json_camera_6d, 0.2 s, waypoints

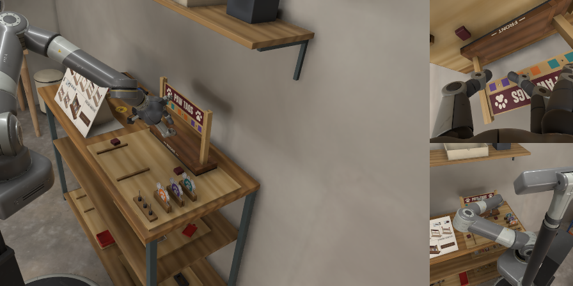R -174 -69 1373, 46 40 79, -23 -81 54, 32, tips 0 -32 175, 30 122 159, 0 23 176, -30 123 158. Base. Camera 937, 10 -82 -57
{"arm": {"position": [-0.174, -0.069, 1.373], "rotation": [-0.857, 0.435, 0.275, -0.234, -0.806, 0.544], "gripper": 0.032, "thumb": [0.000, -0.032, 0.175], "index": [0.030, 0.122, 0.159], "middle": [0.000, 0.023, 0.176], "ring": [-0.030, 0.123, 0.158]}, "base": [0.000, 0.000, 0.000]}

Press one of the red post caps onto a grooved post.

{"arm": {"position": [-0.173, -0.057, 1.372], "rotation": [-0.865, 0.485, 0.127, -0.321, -0.731, 0.602], "gripper": 0.042, "thumb": [0.000, -0.034, 0.176], "index": [0.030, 0.126, 0.156], "middle": [0.000, 0.032, 0.178], "ring": [-0.030, 0.125, 0.157]}, "base": [0.000, 0.000, 0.000]}
